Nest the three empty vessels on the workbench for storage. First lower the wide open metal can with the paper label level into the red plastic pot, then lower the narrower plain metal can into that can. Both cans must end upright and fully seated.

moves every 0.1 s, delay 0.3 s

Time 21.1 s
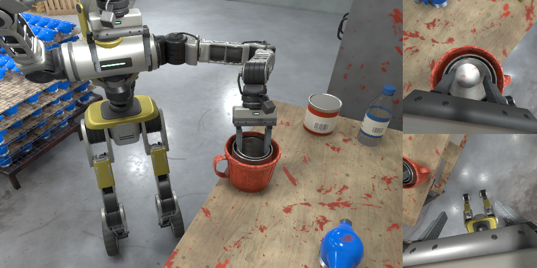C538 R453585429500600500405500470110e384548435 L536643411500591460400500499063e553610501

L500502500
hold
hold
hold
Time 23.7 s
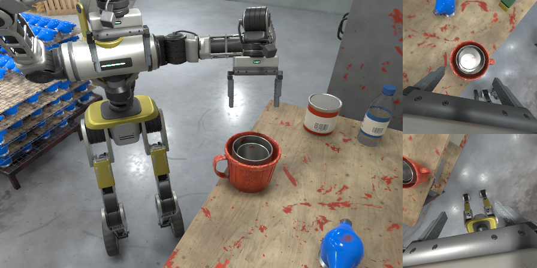C538 R453585429500600500405500470110e384549435 L536613426500592460400501500110e554601506

hold
hold
hold
hold
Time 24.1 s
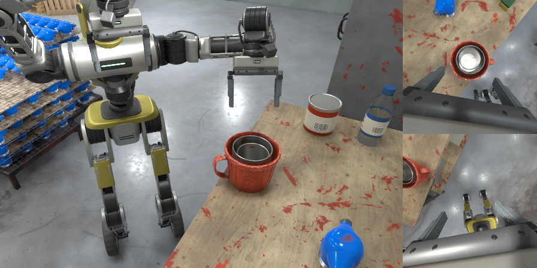C538 R453585429500600500405500470110e384548435 L536613426500592460400501500110e554601506

hold
hold
hold
hold
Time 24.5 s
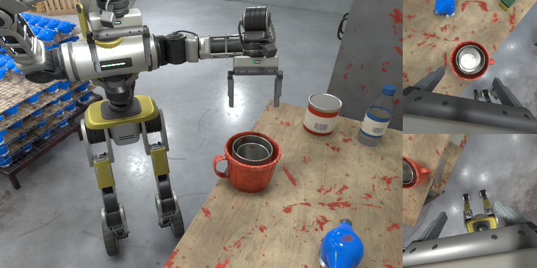C538 R453585429500600500405500470110e384548435 L536613426500592460400501500110e554601506

done
